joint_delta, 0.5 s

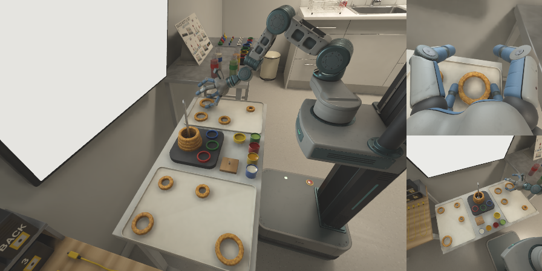R joints 82 -64 57 105 -33 -36 99, 659 -200 70, 87 16 -47, -19 -76 -62, 118, tips 0 -65 157, 65 0 158, 0 72 158, -72 0 157. Torso joints 581. Base. Camera 351 716 632, 25 -69 -67, -96 -29 -6

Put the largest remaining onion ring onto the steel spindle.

R478476343583511571532485t500499500i501500500m500494501r506500501 B500500500
